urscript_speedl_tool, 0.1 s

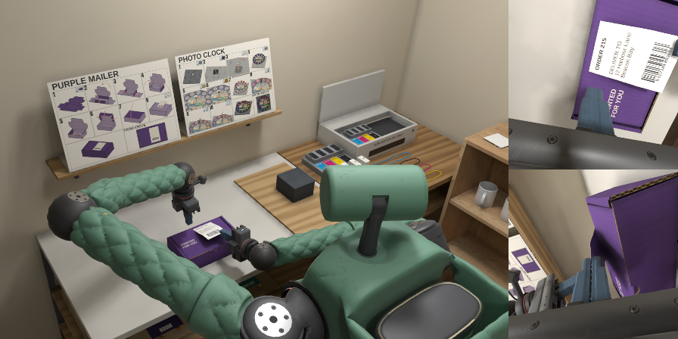R -58 1185 1391, -64 18 75, 4 98 -21, 0. L -183 1160 1422, 8 99 10, 59 3 -81, 0. Base. Camera 1285, 2 55 84, 100 -4 0

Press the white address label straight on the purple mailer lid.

speedl(in_tool([0.009, 0.034, -0.001, -0.01, 0.01, -0.04]), a=5) # right
rq_move(254) # right
speedl(in_tool([0.137, 0.016, 0.114, 0.00, 0.00, 0.00]), a=5) # left
rq_move(255) # left
set_base([0.000, 0.000, 0.00])
